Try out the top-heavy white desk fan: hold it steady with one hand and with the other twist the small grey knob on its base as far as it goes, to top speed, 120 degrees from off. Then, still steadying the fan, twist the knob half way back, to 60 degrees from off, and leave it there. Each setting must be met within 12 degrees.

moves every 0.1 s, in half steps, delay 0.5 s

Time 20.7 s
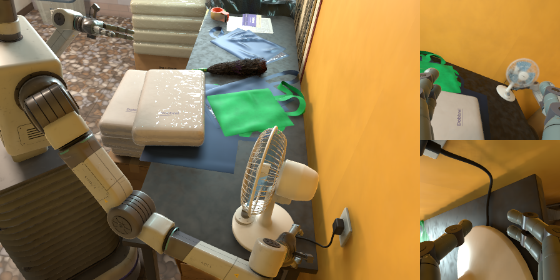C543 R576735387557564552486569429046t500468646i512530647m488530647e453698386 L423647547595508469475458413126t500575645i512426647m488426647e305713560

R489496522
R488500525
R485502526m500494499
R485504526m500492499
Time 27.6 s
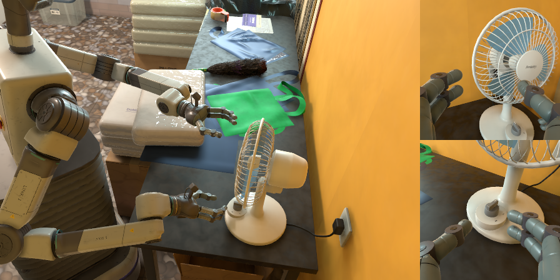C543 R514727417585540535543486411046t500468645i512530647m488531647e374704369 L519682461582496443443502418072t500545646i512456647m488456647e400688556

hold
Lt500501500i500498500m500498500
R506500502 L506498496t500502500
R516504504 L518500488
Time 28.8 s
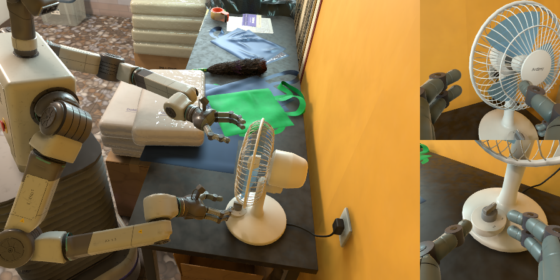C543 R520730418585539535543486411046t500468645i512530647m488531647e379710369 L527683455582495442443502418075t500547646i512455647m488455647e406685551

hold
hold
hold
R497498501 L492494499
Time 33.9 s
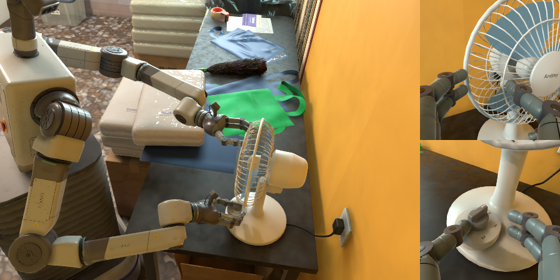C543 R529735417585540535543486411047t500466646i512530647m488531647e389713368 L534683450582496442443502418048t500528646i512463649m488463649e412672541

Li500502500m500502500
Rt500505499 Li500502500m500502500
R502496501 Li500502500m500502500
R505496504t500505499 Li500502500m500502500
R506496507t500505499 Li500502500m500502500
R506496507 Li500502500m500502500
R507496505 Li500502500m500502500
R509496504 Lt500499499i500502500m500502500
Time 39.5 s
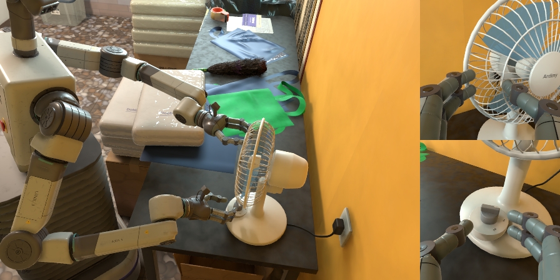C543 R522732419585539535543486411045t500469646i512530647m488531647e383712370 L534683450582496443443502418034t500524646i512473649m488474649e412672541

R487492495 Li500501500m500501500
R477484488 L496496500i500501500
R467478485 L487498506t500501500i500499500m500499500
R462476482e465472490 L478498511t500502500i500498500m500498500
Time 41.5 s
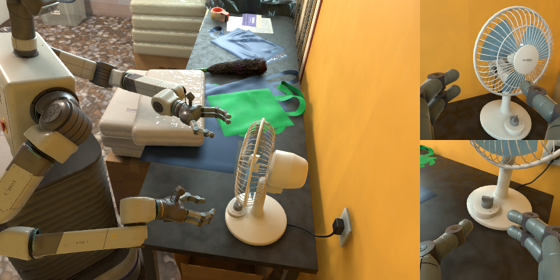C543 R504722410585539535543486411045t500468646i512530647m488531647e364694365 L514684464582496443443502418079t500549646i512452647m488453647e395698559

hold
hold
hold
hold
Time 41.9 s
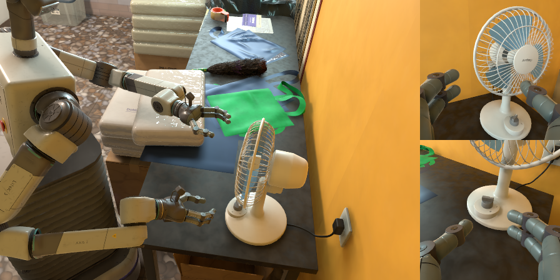C543 R504722410585539535543486411045t500468646i512530647m488531647e364694365 L513684464582496443443502418079t500549646i512452647m488453647e395698559

hold
hold
hold
hold
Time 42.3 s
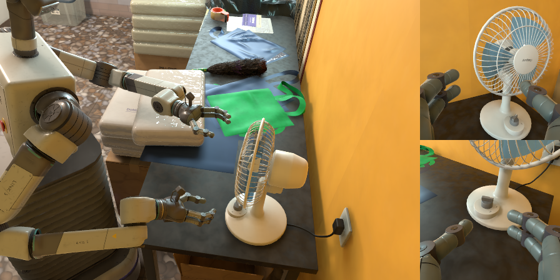C543 R504722410585539535543486411045t500468646i512530647m488531647e364694365 L513684464582496443443502418079t500549646i512452647m488453647e395698559

hold
hold
hold
hold
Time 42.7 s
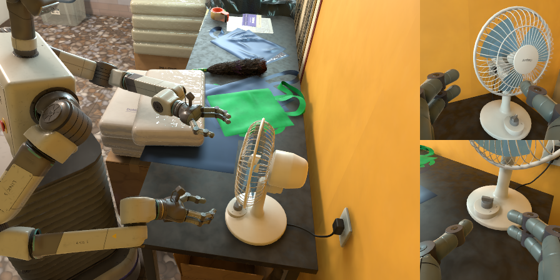C543 R504722410585539535543486411045t500468646i512530647m488531647e364694365 L513684464582496443443502418079t500549646i512452647m488453647e395698559

hold
hold
hold
hold
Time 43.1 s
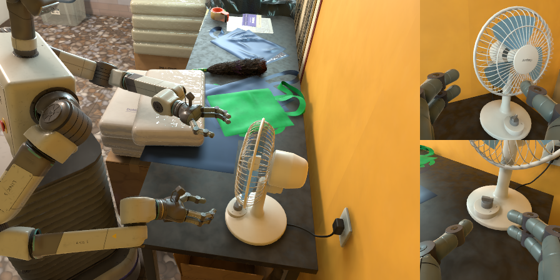C543 R504722410585539535543486411045t500468646i512530647m488531647e364694365 L513684464582496443443502418079t500549646i512452647m488453647e395698559

hold
hold
hold
hold
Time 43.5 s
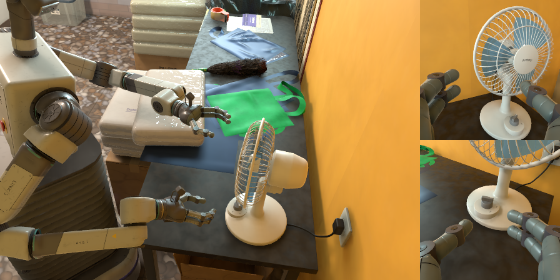C543 R504722410585539535543486411045t500468646i512530647m488531647e364694365 L513684464582496443443502418079t500549646i512452647m488453647e395698559

hold
hold
hold
hold
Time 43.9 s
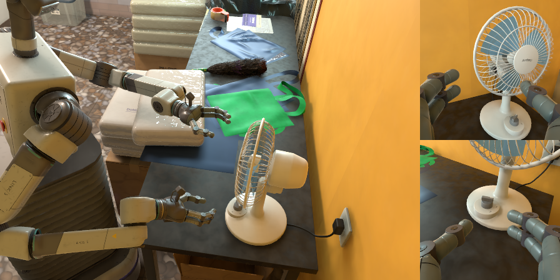C543 R504722410585539535543486411045t500468646i512530647m488531647e364694365 L513684464582496443443502418079t500549646i512452647m488453647e395698559

hold
hold
hold
hold
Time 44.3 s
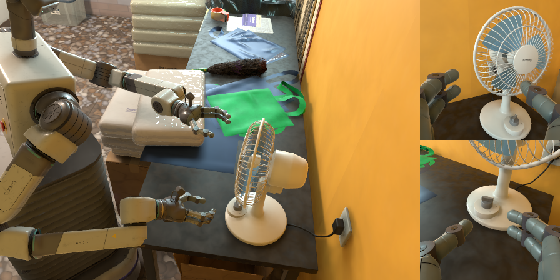C543 R504722410585539535543486411045t500468646i512530647m488531647e364694365 L513684464582496443443502418079t500549646i512452647m488453647e395698559

done
